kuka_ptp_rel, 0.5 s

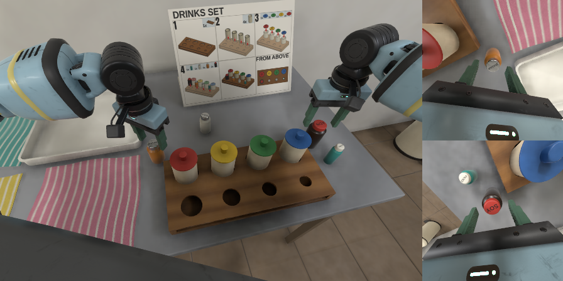R joints 110 27 -80 69 82 -94 30, 623 -202 94, -1 0 -100, -18 98 0, 67. L joints 105 50 -80 113 82 -93 47, 471 233 85, 2 0 -100, 26 97 0, 59. Torso joints 393. Base. Head 12 52. Camera 193 16 489, 60 13 -79, 21 -98 0

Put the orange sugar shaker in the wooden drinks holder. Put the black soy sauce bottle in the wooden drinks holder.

R: PTP_REL {A1 -3.21, A2 0.03, A3 -0.57, A4 -0.13, A5 -2.12, A6 3.49, A7 -0.14}
R: GRIP(62.7)
L: PTP_REL {A1 -1.98, A2 -0.08, A3 -3.09, A4 -0.53, A5 -3.13, A6 3.25, A7 -0.02}
L: GRIP(55.5)
